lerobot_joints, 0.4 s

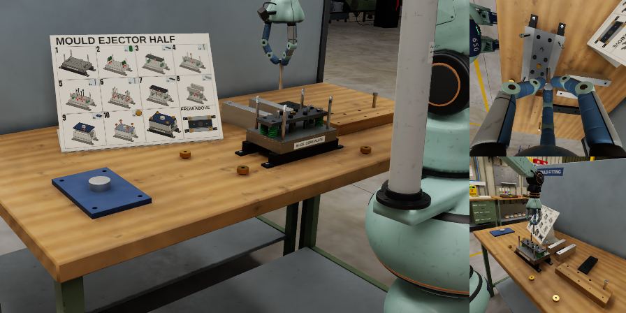R joints -5 9 106 -1 62 22, 429 31 1137, -2 -2 -100, 96 -28 -1, 10, tips 0 -12 146, 12 7 145, -11 7 145. Torso joints 318. Base. Camera -540 973 1380, 72 -60 -35, -63 -78 4
{"j1.pos": -4.8, "j2.pos": 8.8, "j3.pos": 105.8, "j4.pos": -1.4, "j5.pos": 62.1, "j6.pos": 21.8, "grip.pos": 7, "thumb_x.pos": 0.0, "thumb_y.pos": -12.3, "thumb_z.pos": 145.6, "index_x.pos": 12.3, "index_y.pos": 7.0, "index_z.pos": 145.3, "middle_x.pos": -11.1, "middle_y.pos": 6.6, "middle_z.pos": 145.4, "t1.pos": 318.2, "forward.pos": 0.0, "left.pos": 0.0, "turn_left.pos": 0.0}

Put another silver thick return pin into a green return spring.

{"j1.pos": -10.9, "j2.pos": 12.2, "j3.pos": 109.9, "j4.pos": -1.4, "j5.pos": 55.1, "j6.pos": 22.6, "grip.pos": 0, "thumb_x.pos": 0.0, "thumb_y.pos": -1.1, "thumb_z.pos": 139.4, "index_x.pos": -2.8, "index_y.pos": -1.9, "index_z.pos": 136.3, "middle_x.pos": 4.7, "middle_y.pos": -1.1, "middle_z.pos": 135.9, "t1.pos": 318.2, "forward.pos": 0.0, "left.pos": 0.1, "turn_left.pos": 0.0}
